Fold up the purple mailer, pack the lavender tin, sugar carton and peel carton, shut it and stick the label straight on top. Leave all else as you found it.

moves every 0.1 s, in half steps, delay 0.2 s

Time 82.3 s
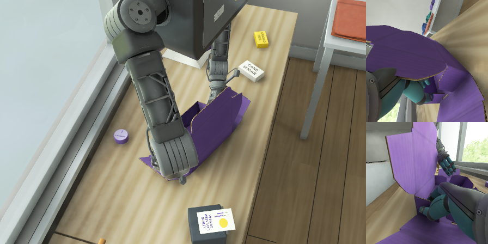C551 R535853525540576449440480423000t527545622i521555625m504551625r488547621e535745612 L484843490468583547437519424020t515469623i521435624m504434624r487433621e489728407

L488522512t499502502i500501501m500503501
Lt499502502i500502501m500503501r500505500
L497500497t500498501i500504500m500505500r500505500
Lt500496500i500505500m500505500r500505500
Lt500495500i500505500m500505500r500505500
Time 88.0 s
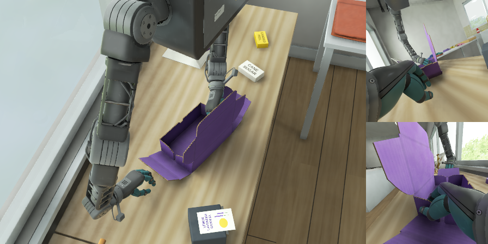C551 R535854525544571445439479424000t527545622i521555625m504551625r488547621e533746610 L463853456550582529453553430014t515468624i521439626m504439625r487438622e447743422

L554488555493502506500t500506500i500494500m500494500r500495500
L566474567493502506500t500508500i500492500m500492500r500492500
L555460559495502506500t500505500i500495500m500495500r500496500
L547450552495500506500t500508500i500492500m500490500r500492500
L544448548496500505500t500504500i500496500m500492500r500496500
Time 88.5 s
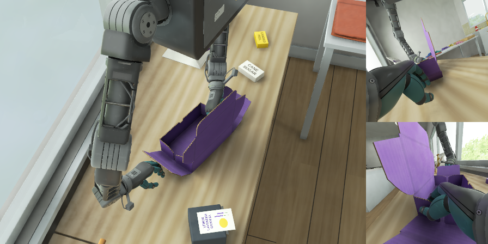C551 R535854525544571445439479424000t527545622i521555625m504551625r488547621e533746610 L473850466547585525450549429028t515475624i521432626m504432625r487431622e450737414

L541456545t500508500i500492500m500488500r500492500
L541466547t500505500i500496500r500496500
L544482548t500506500i500494500m500489500r500494500
L544496548t500504500
L538512543499500502500
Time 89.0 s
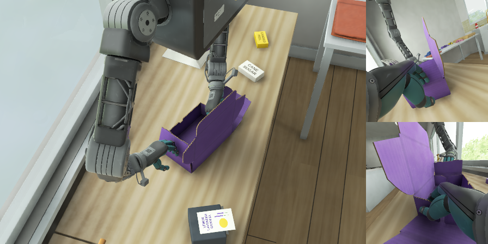C551 R535854525544571445439479424000t527545622i521555625m504551625r488547621e533746610 L485839478545586522448546427047t515483624i521423626m504420625r487423622e450733408

L533526534494502504500t500498500i500503500m500500502r500501500
L524534520480506504500m500504501
L521532507468508503500t500494500i500505500m500510500r500504501e486520527
L512524499468506503500t500495500i500505500m500505500r500501501e478512521
L507518494472506503500m500505500r500499500e477508518
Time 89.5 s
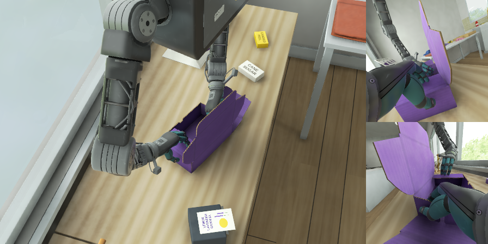C551 R535854525544571445439479424000t527545622i521555625m504551625r488547621e533746610 L493844486544589511445536424046t515483624i521424626m504420626r488422621e450738414

L500514491476506505500t500497499i500503499m500501499r500501500
L501514492477508503500t501493499i500505499m500503499r500501500
L505518494476510505500r500501500
L507526494474510508500
L506530496474510510500t500497500i500502500m500503500r500502500
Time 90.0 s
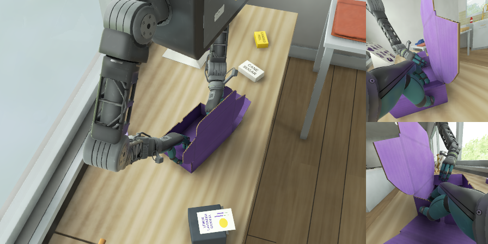C551 R535854525544571445439479424000t527545622i521555625m504551625r488547621e533746610 L495848484541591491440520422035t515477624i521430625m504424625r487422622e445740419

L506532496474510508500t500497500m500503500
L503522497481510509500t500496499i500504499m500503500
L499510497487508510500t500494499i500505499m500503500r500502500
L497502497489506510500t500493498i500505499
L497502497490506507500t500493499i500506500m500502500
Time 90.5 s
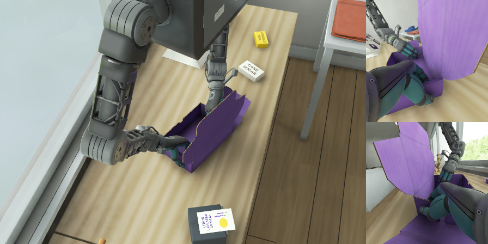C551 R535854525544571445439479424000t527545622i521555625m504551625r488547621e533746610 L496854483533590470433500426029t516474624i521432625m504428625r488424622e443744427

L498500495503498497500t499493499i500506499m500503500r500502500
L495498491515490487500t500492499i500507499
L492498488522486481500t500489497i500507498m500504499r500502499
L491500490522486479500t501489497i499509498m500505499r500503499
L491500490522484479500t501489497i499511497m500505499
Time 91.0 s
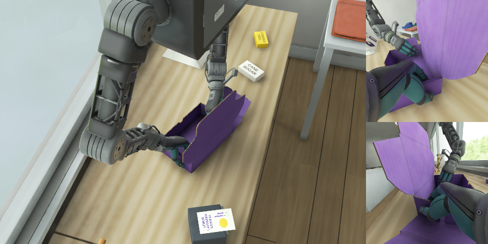C551 R535854525544571445439479424000t527545622i521555625m504551625r488547621e533746610 L495854482537590475435505424021t515469623i521434625m504431625r488427621e443743425

L491500490522486479500t501489497i499512497m500506499
L493500492516490488500t502488497i500514496m500507498r500502500
Lt502487496i500515495m500508497
Lt502486496i500516495
Lt503485496i499517495m500509497r500503500
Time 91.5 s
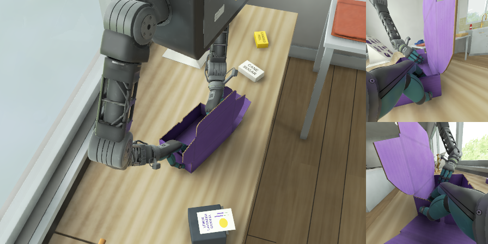C551 R535854525544571445439479424000t527545622i521555625m504551625r488547621e533746610 L495854482550586493445525420019t514467623i521434626m504431626r488429621e448743423

Lt503484495i499517494
Lt503483494i499517494
Lt503481493i499518493r500504499
hold
Lt503480492i499519493m501510496
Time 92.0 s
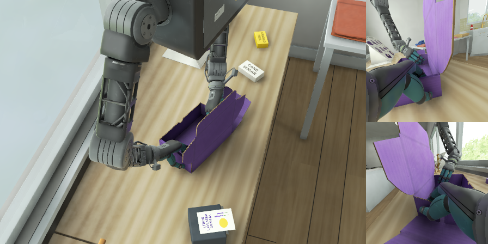C551 R535854525544571445439479424000t527545622i521555625m504551625r488547621e533746610 L495854482550586493445525421018t515467623i522435626m504432625r487430621e448743423

Lt503479492
Lt504478491i498520492
Lt504476491i498521492m500510496r500503499
hold
Lt504475490i499521492m500510497r500503500
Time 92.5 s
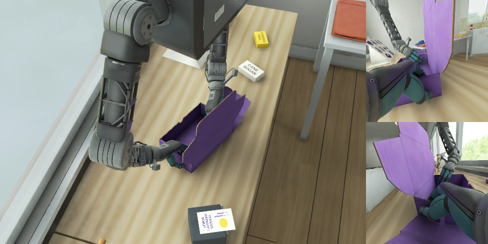C551 R535854525544571445439479424000t527545622i521555625m504551625r488547621e533746610 L494854482550586492445525421015t515466622i521437625m505435625r487432621e448743422

Lt504474489i499522492m500510497
Lt505473488i499522491r500502500
Lt505474489i500520492m500508497r500503500
Lt504478491i500518493m500506497
L498500499t505476490i500519492
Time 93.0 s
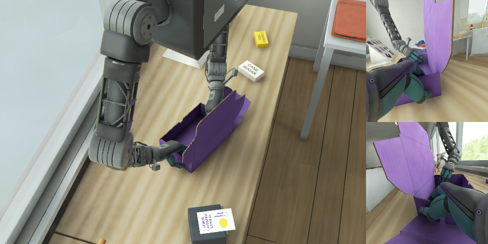C551 R535854525544571445439479424000t527545622i521555625m504551625r488547621e533746610 L494854481550586492445525420010t514464623i519440625m504438624r487435621e448743422

Lr500503500
Lt502487496i500509497m500503499r500501500
Lt501500500i501500500m500500501r500499500
Lt501502500i501498500m500498500r500497500
Lt500504500i501496500m500496500r500495500
Lt500508500i501492500m500492500r500493500
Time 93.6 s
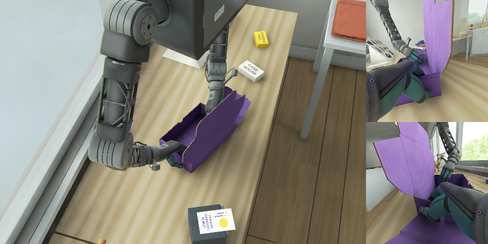C551 R535854525544571445439479424000t527545622i521555625m504551625r488547621e533746610 L494854481550586492445525420012t515465623i521439625m504438625r487436621e448743422

Lt500510501i500492501r500496500
Lt500507501i500495500m500496500
Lm500499501
L500500500496502505500
L500502504488508512500
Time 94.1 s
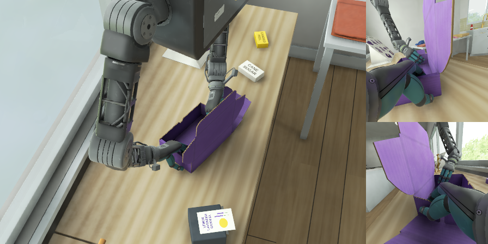C551 R535854525544571445439479424000t527545622i521555625m504551625r488547621e533746610 L494854481550586493445525420031t514476624i521431625m504430625r487430621e448743422

L501502507482512520500t501500500
L500500509480514524500
L503500508480514524500
L502500510483512523500
L505502509483512523500
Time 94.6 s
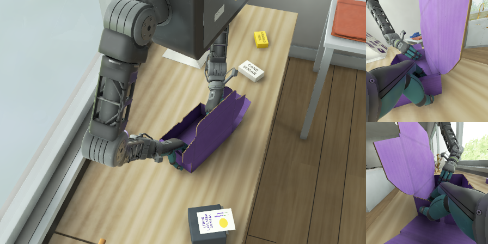C551 R535854525544571445439479424000t527545622i521555625m504551625r488547621e533746610 L494854482536591478436507424031t515476624i521430625m504430626r487430621e442743425

L503502508481512522500
L501502507485510519500
hold
hold
hold
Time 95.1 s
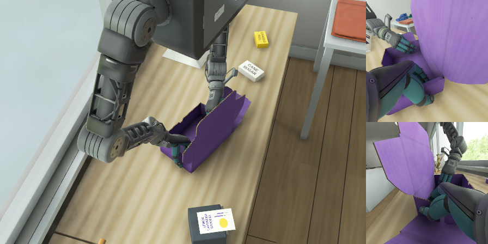C551 R535854525544571445439479424000t527545622i521555625m504551625r488547621e533746610 L495855484516591463430484431031t515476624i521430625m504430626r487430621e441745429

Lt500496500i500504500m500506499r500504500
hold
Lt500496500m500505500r500504500
Lt500496500i500504500r500504500
Lt500501500m500499500r500504500
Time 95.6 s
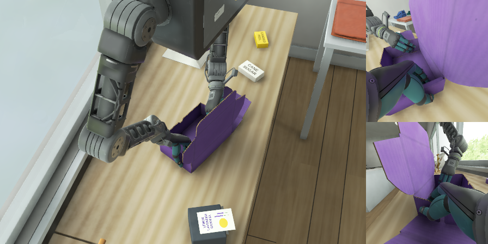C551 R535854525544571445439479424000t527545622i521555625m504551625r488547621e533746610 L495855484516591463430484431024t515473624i521434625m504434625r487434621e441745429

Li500504500r500504500
Li500504500m500499500r500499500
Li500504500
Lt500494499i499502499m500502499r500501500
Lt502479494i499510496m500506497r501502499
